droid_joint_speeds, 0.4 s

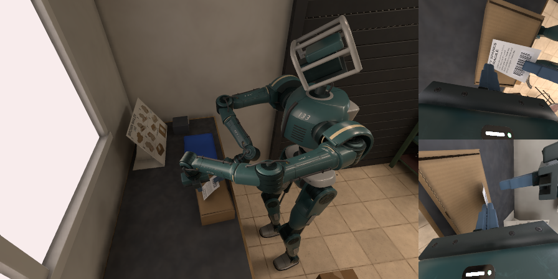R joints 86 6 -107 105 33 -90 21, 482 38 164, 77 -3 -64, 64 -2 77, 0. L joints 91 11 -102 53 107 -82 -52, 567 60 160, -12 -11 -99, -99 4 12, 0. Torso joints 495. Base. Camera 610 671 944, -13 -76 -64, -97 22 -6

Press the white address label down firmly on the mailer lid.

[-0.17, -0.06, -0.13, -0.03, -0.18, -0.02, 0.13, 1.00, -0.06, 0.03, -0.02, 0.37, -0.09, 0.16, 0.32, 1.00, 0.000, 0.000, 0.000, 0.000]
